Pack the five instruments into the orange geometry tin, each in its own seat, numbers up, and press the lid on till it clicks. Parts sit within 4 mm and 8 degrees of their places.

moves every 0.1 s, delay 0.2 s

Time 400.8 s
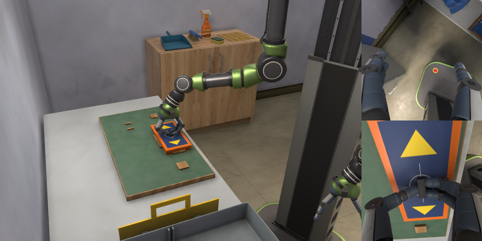C530 R490687547501600500593499538009t500487628i512513630m488513630e587606541 L634706442491588453416519551126t500575645i512426647m488426647e696590501

R501511500
R501513500t500507497
R501514500t500508496
R501515500
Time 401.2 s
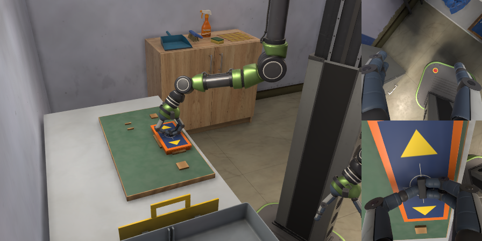C530 R489688547501600500593499538009t500488627i512514629m488513630e586606541 L634706442491588453416519551126t500575645i512426647m488426647e696590501

R501516500
R501517500
hold
hold
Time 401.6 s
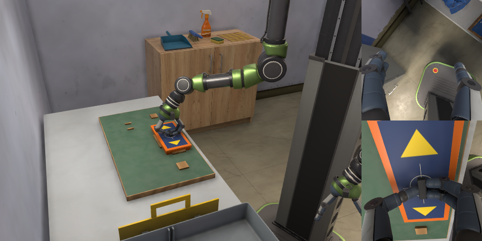C530 R489688547500600500593500537009t500488626i512514628m488514629e586606541 L635706442491588453416518551126t500575645i512426647m488426647e696590500

hold
R502515500
R502512500
R502509500
R502506500
R502503500
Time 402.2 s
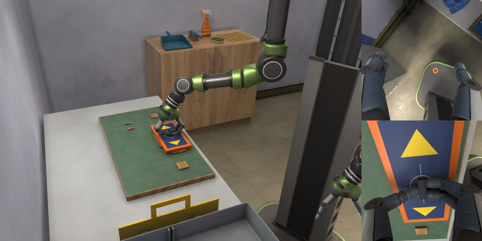C530 R489688547501600500593499537009t500488626i512514628m488514628e585606541 L635706442491588453416518551126t500575645i512426647m488426647e696590500

R502500500
R501499500
R501497500
R501497500
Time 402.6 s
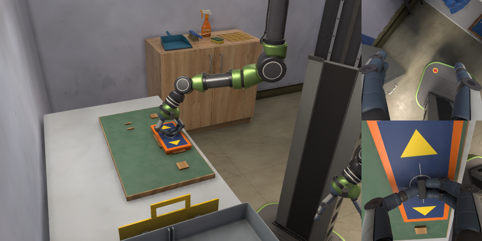C530 R489688547501600500593499538009t500487627i512513629m488513629e586606541 L634706442491588453416519551126t500575645i512426647m488426647e696590501

R501496500
hold
hold
hold
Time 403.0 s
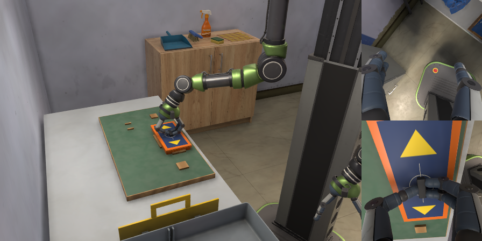C530 R490687547502600500593498537009t500487628i512513630m488513630e587606541 L634705442491588453416519551126t500575645i512426647m488426647e696590501

hold
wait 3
R500501499
R500502499t500507496i500494497m500494497
Rt500502499i500498499m500498499
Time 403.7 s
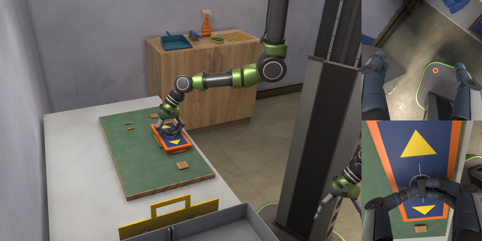C530 R490687547502600500593499537009t500487628i512513630m488513630e587606541 L634705442491588453416519551126t500575645i512426647m488426647e696590501

Rt500499500i500501500m500501500
R501500500t500498500i500502500m500502500
Rt500497500i500503500m500503500
Rt500496500i500504500m500504500
Rt500494500i500505500m500505500
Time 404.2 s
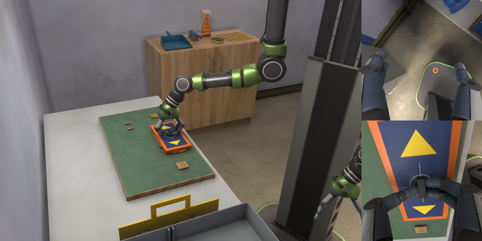C530 R489687547502600500593499537012t500485628i512515630m488514631e586606541 L634705442491588453416519551126t500575645i512426647m488426647e696590501

Rt500494501
Rt500494501
Rt500495502
R500499500
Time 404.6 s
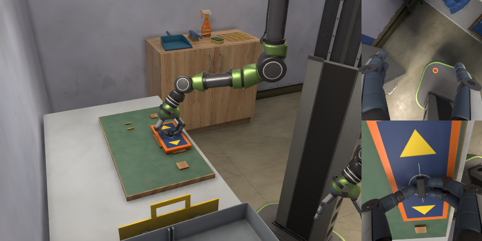C530 R490687547502600500593499537022t500480628i512519630m488519631e587606541 L634705442491588453416519551126t500575645i512426647m488426647e696590501

R500490500497500504500
R501481500494500508500t500492501i500505500m500505500
R503474501487500516500i500508500m500508500
R506473501482500524500t500496500
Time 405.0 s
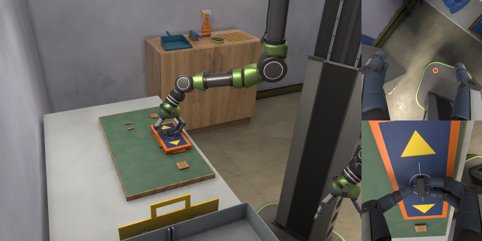C530 R490686547499600498593501537028t500476630i512520630m488520631e587606541 L634706442491588453416519551126t500575645i512426647m488426647e696590501

R507474502477500530500
R508474502476501533500
R509471503476501534500
R511468503478501531500
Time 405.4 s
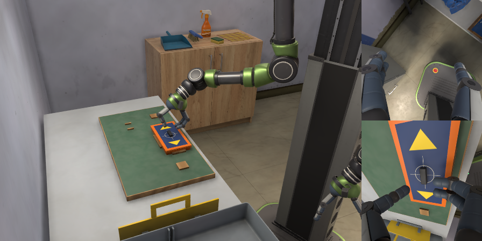C530 R491677547473593477588534534040t500470630i512528630m488527631e597605536 L634705442491588453416519551126t500575645i512426647m488426647e696590501

R516467502485501522500
R521469500
R522477499
R521487498500500500500
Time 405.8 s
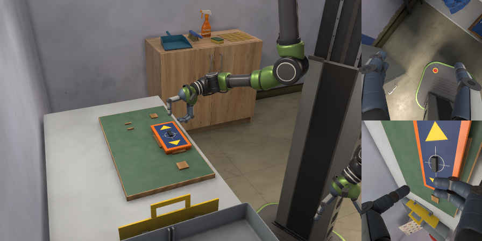C530 R495665547445572458572566521041t500470630i512528630m488528631e600603527 L634705442491588453416519551126t500575645i512426647m488426647e696590501

R514494498
hold
hold
hold
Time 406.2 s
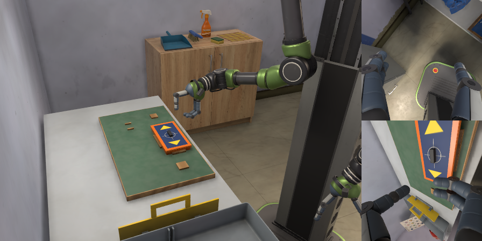C530 R501661547444572458571567521041t500470630i512528630m488528631e604601521 L634706442491588453416519551126t500575645i512426647m488426647e696590501

hold
hold
hold
hold
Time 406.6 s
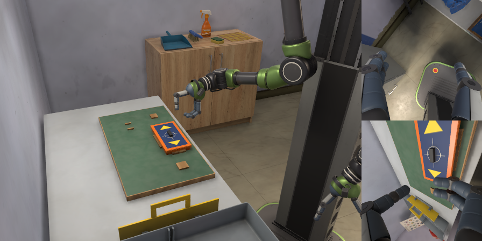C530 R501661547444572458571567521041t500470630i512528630m488528631e604601520 L634705442491588453416519551126t500575645i512426647m488426647e696590501

hold
hold
hold
hold
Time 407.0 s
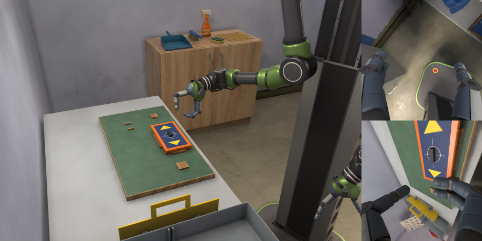C530 R501661547444572458571567521041t500470630i512528630m488528631e604601520 L634706442491588453416519551126t500575645i512426647m488426647e696590501

hold
hold
hold
hold
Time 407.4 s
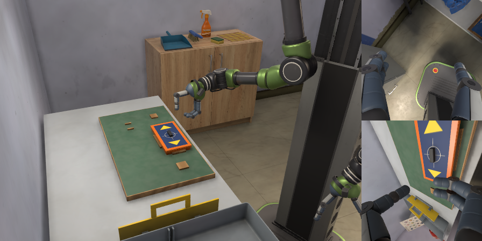C530 R501661547444572458571567521041t500470630i512528630m488528631e604601520 L634706442491588453416519551126t500575645i512426647m488426647e696590501

done
